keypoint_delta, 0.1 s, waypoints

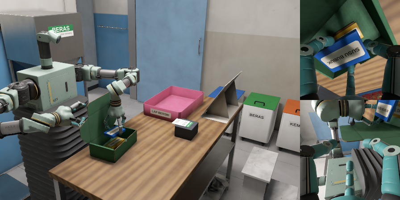R -336 526 1138, 42 19 89, -53 85 6, 60, tips 0 -38 146, 33 19 147, -33 18 146. L -181 706 1289, 0 100 0, 57 0 82, 70, tips 0 38 145, 40 -20 146, -40 -20 146. Base. Camera 1664, 0 38 93, 100 -1 0

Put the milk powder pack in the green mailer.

R500500500498503501502496500i500500499m500500500 L500548500492500488509499513t500495499i482505497m518505497 B500500500
